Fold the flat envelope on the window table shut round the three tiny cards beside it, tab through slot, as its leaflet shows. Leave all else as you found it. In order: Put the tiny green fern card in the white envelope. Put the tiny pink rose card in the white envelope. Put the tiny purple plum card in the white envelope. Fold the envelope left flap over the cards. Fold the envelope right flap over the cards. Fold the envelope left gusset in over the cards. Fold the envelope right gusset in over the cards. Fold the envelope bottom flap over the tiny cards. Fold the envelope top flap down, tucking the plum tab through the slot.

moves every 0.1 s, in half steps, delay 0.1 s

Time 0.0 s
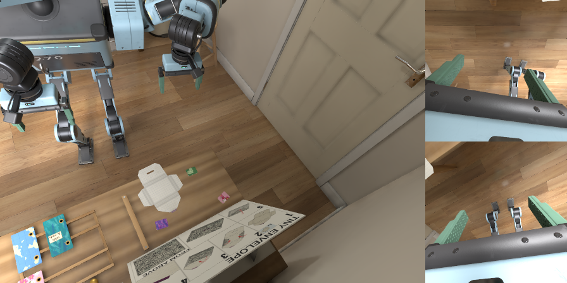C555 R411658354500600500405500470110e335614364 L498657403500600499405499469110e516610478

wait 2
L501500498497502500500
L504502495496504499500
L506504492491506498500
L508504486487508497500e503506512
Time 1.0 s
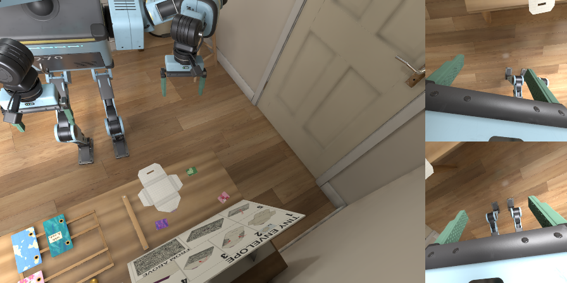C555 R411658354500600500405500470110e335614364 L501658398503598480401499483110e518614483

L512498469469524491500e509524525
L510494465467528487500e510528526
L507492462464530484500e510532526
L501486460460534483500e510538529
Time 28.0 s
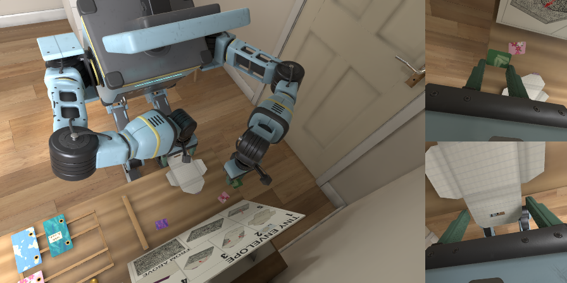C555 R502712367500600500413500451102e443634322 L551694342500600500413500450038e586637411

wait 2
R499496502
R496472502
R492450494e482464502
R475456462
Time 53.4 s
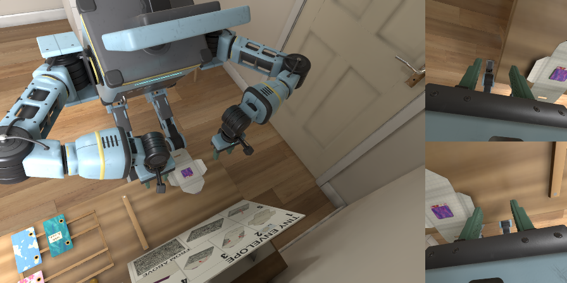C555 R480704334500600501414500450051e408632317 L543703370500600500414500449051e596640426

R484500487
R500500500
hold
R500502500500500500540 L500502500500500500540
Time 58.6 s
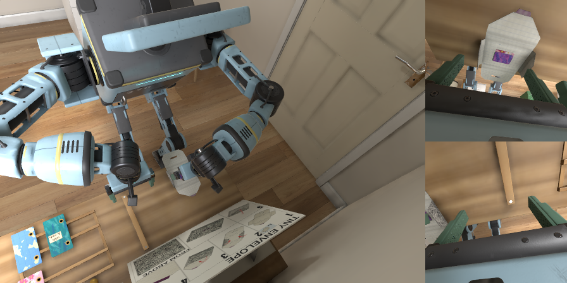C555 R468701327500600500413500450096e393632320 L511701349481593533413500450110e568647393

R500500500500500500460 L481518490
R500500500500500500460 L493528496
R502500501500500500460 L500532500
R500500500500500500460 L500530500
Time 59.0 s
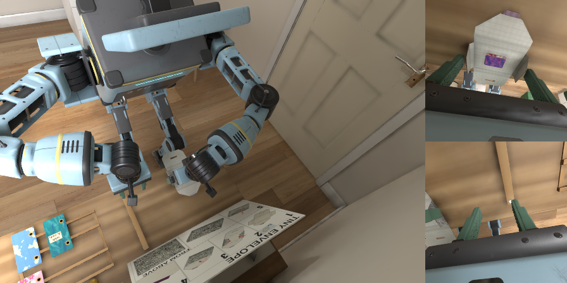C555 R468701327500600500413500450040e393632319 L509706348481593533413500451110e565650392

R500500500500500500460 L500518500
L500506500
hold
hold
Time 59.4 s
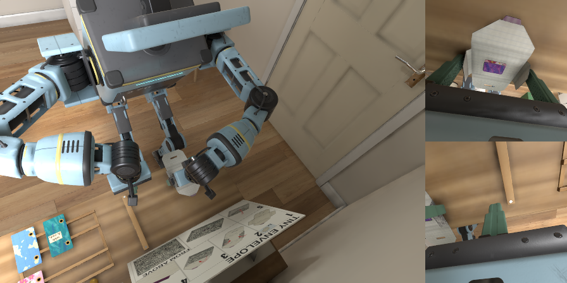C555 R468701327500600500413500450000e393632319 L509708348481593533413500451110e565651392

L500500500500500500495
hold
L500500500500500500495
hold
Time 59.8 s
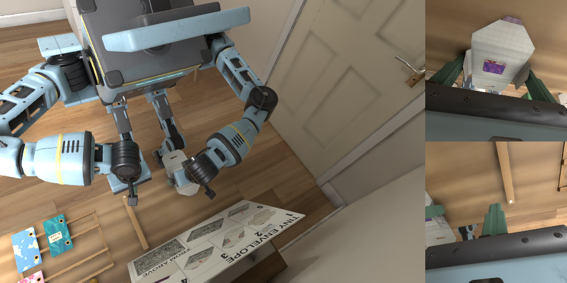C555 R468701327500600500413500450000e393632319 L509708348481593533413500451100e565651392

L500500500500500500495
hold
L500500500500500500495
hold
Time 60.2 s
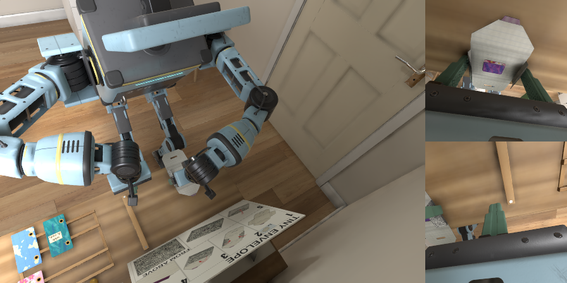C555 R468701327500600500413500450000e393632319 L509708348481593533413500451091e565651392

L500500500500500500495
hold
L500500500500500500495
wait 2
L496494509e505488503
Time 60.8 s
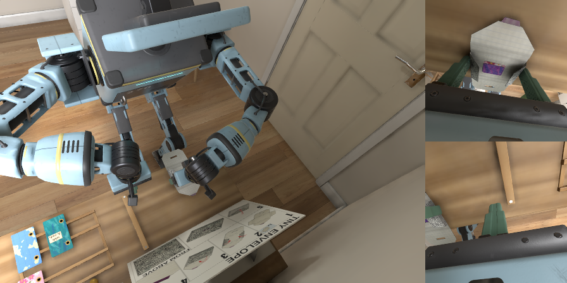C555 R468701327500600500413500450000e393632319 L509708348481593533413500451090e565651392

L486488524
L469490554
L454496580
L448498593
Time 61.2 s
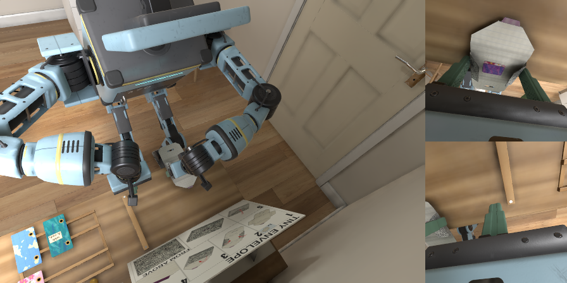C555 R468701327500600500413500450000e393632319 L502707359482593532413500451090e569649394

L450500589
L464504562e505498503
L480510534
L492522512
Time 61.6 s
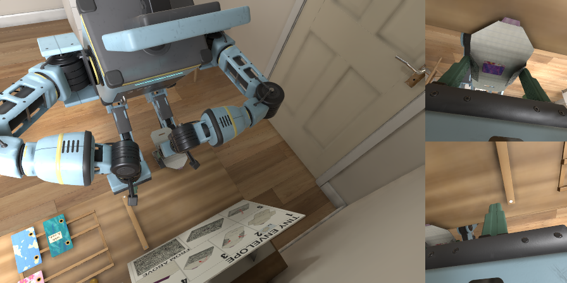C555 R468701327500600500413500450000e393632319 L494708373482593532413500451090e570649395

L501534498
L506536492
L505532489
L505524489
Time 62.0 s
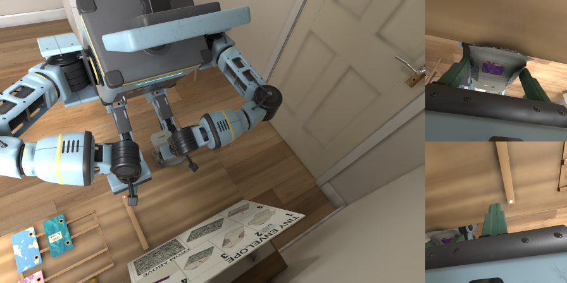C555 R468701327500600500413500450000e393632319 L495715371482593533413500451090e570653395

L506516492
L503508495
L500500500
L497480505
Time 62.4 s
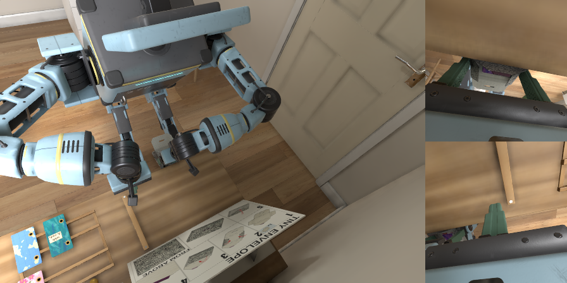C555 R468701327500600500413500450000e393632319 L496717371482593533413500451090e570655395

L496460507
L498448503500498500500
L502448501500492500500
L508460488500472500500e517472511
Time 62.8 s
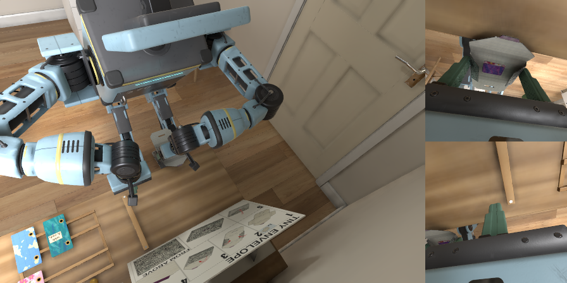C555 R468701327500600500413500450000e393632319 L495707371481593531414500448090e571649396

R502500501499500497500 L514476478502452501500e524480518
R511502502507500486500 L518488473502444501500e529488524
R520504506515500474500 L518492473500442500500
R524506507518500469500 L519494472500442500500
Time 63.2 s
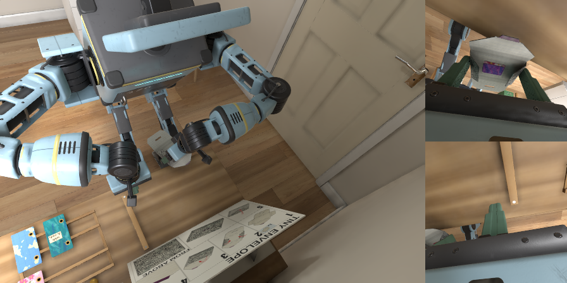C555 R470701328510599506414511451000e389635320 L499703366470593522441500419090e577646401

R524504507518498469500 L519494472500442500500
R524504507518498469500 L520494473500442500500
R524504507518500469500 L520494473500442500500
R524502507519500467500 L522496471500442500500
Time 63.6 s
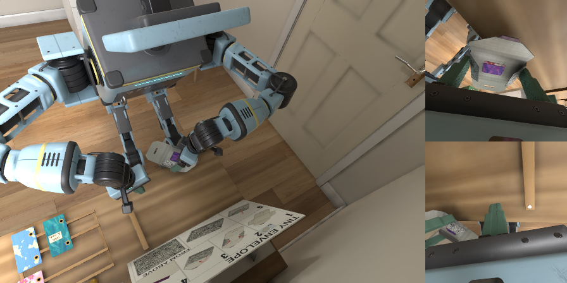C555 R476702329532593519420538454000e381642322 L503702360463593507482500402090e582644406

R526502505519500467500e475524509 L522496471500442500500e516480520
R527506506518500469500 L523494472500444500500e514478519
R528510509517500471500 L524492471500442500500e512478518
R525522509510500481500 L523494472502442501500e507480512
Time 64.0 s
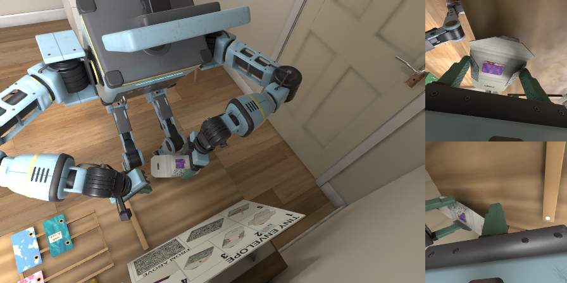C555 R482704331553579531431561460000e377647323 L508701354464593490526500403090e586640410

R521528509 L522494474500446500500
R512520508501500498500 L514498486500466500500
R505506503
R500502500
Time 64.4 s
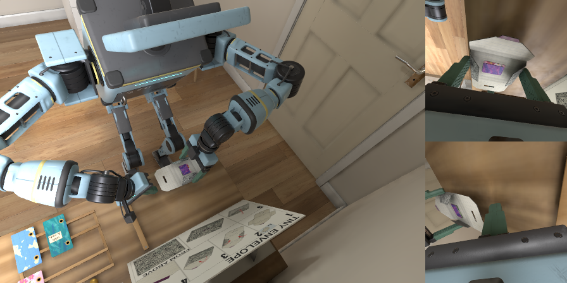C555 R485708332556577532434564461000e379650323 L511700350467593481550500413090e586638411

L498500499
hold
hold
R516500508 L500502500
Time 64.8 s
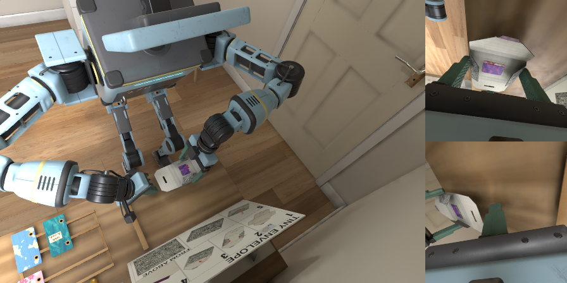C555 R485708332556577532434564461000e379650323 L511700350467593481550500413090e586638411

R531500515 L500506500
R526500515 L502512501
R516498508 L500516500
R512496508 L500522500
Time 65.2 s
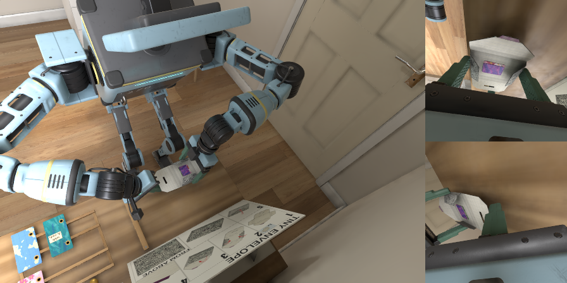C555 R490708335555577532433564461000e383650321 L512703350468593481550500413090e586639411

R513492509 L497524498
R517490511 L498524499
R519486510 L500520500
R523486513 L500514500
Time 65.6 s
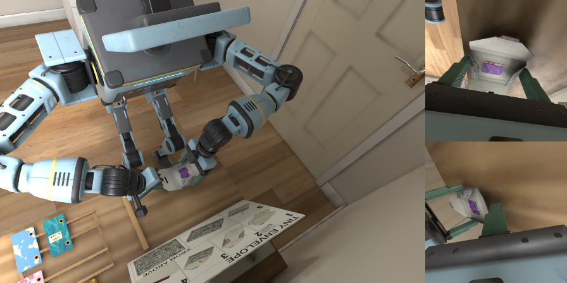C555 R493706337556577532434564461000e387649320 L511707350467593481550500413090e586642411

R524488514 L500508500
R527492518502500497500e526492493 L500504500
R531494518504500493500
R533496519506500492500
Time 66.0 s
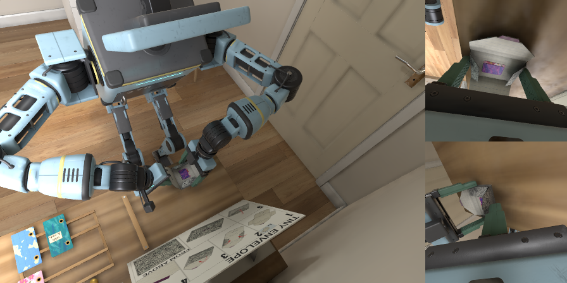C555 R500703341558574533436567463000e392648318 L511708350468593481550500413090e586642410

R529498517506500492500
R526502515504500493500
R520506513503500495500
R517506511
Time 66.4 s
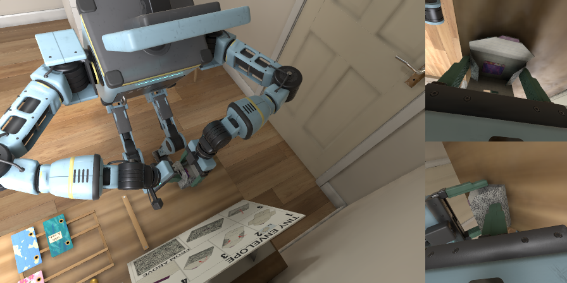C555 R505704343561571535438570465000e396650317 L511708350467593481550500413090e586642411

R512508508
R508510503
R505512503
R502512501
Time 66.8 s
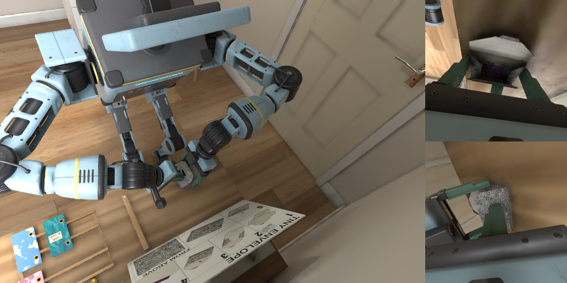C555 R506706344561571535439571465000e398651317 L512709350468593481550500413090e586642410

R500510500
R498508499
hold
hold
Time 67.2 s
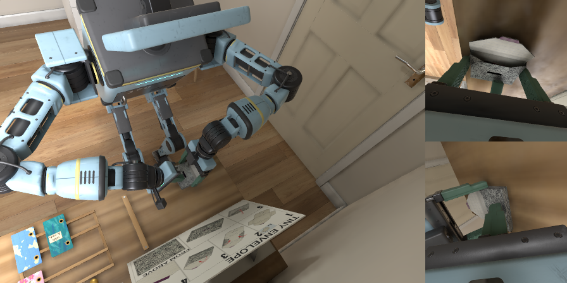C555 R506706344561571536439571465000e397652317 L511709350468593481550500413090e586642410

L497498501502500501512
R500504500
L500500500
hold
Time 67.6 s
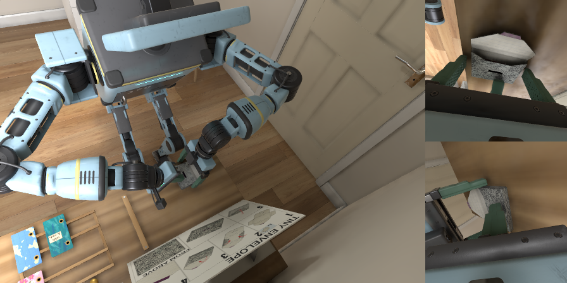C555 R506707344561570536439571465000e397652317 L511708350468593482550500413102e586642410

hold
hold
L502498501499500502500
L509482504497500505500
L519468510493500510500
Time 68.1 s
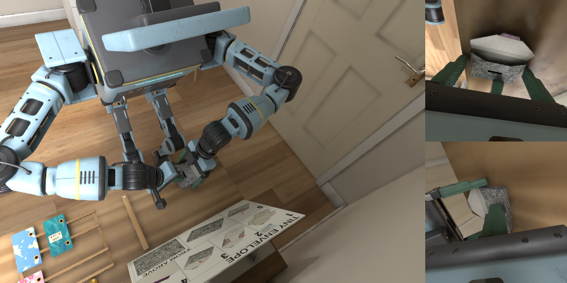C555 R506707344561570536439571465000e397652317 L512707350466592481550500413102e587642412

L534464518490500515500
L544468524491500518500
L549470528490500519500e546510583
L549476530490500519500
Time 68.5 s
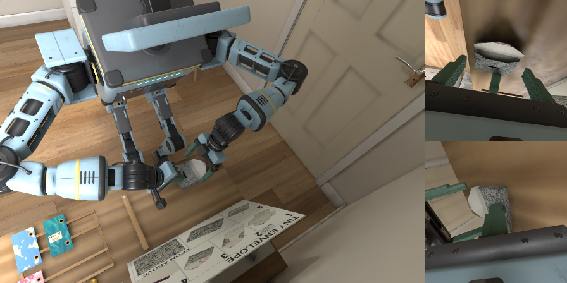C555 R506707344561570536439571465000e397652317 L521699355455585474550500413102e597644427

L531486518492500512500
L511496505
hold
hold
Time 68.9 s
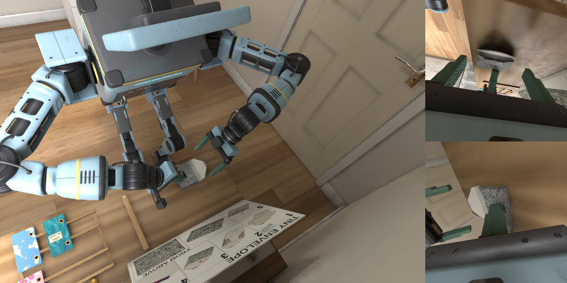C555 R506707344561570536439571465000e397652317 L525697358450582471550499413102e600645434

hold
L516506508495500511460
L529514514488500521460
L529520514486500524460
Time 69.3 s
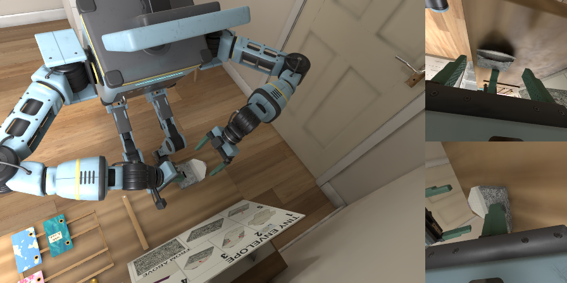C555 R506707344561570536439571465000e397652317 L528699359444577468550500413088e602650441

L518520509487500523460
L508518503491500513460
L500516500497500505460
L497512498500500500460
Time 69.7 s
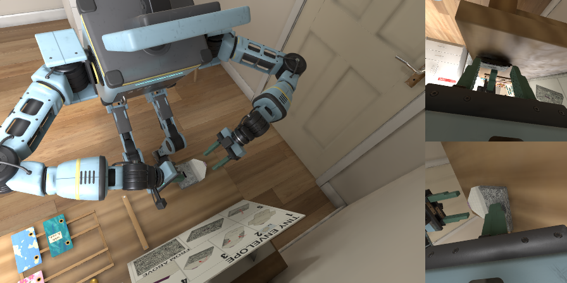C555 R506707344561570536439571465000e397652317 L530703361436568463549500413040e603656447

L495508497501500498467
L493504496
L493502496
L495500497
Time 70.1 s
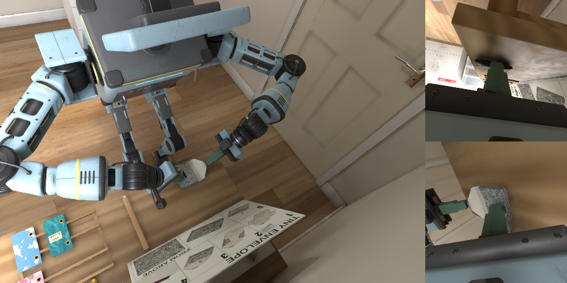C555 R506707344561570536439571465000e397652317 L529704360437568464550500413000e603656446

L495498497
L493498496
L493496496
L493496496
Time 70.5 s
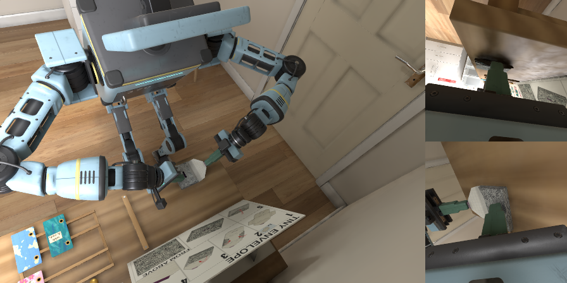C555 R506707344561571535439571465000e397652317 L528704359437569464550500413000e603656445

L491498496
L491502496
L492504497
L497504498502500497500
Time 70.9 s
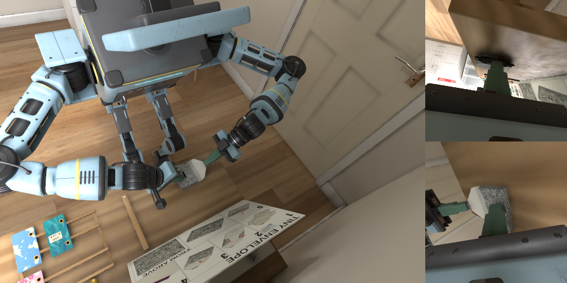C555 R506707344561571536439571465000e397652317 L526703359437569464550500413000e602656443

L497504498507500490500e498482482
L498504499512500482500
L498504499514500476500
L497504498516500472500
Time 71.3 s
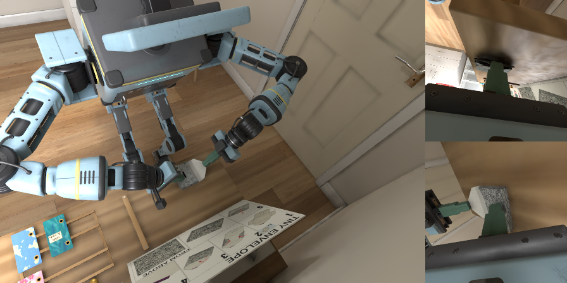C555 R506707344561571535439571465000e397652317 L526704358446578469550500413000e601651437

L497504498515500474500
L498502499510500485500e488472471
L500502500503500495500
L505498503
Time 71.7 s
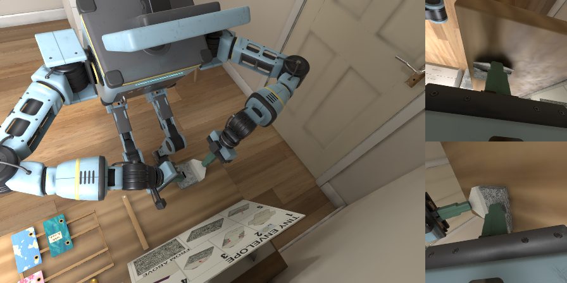C555 R506707344561571535439571465000e397652317 L526704358456586475550500413000e599645431

L510496507
L519498510
L524506514
L518518509
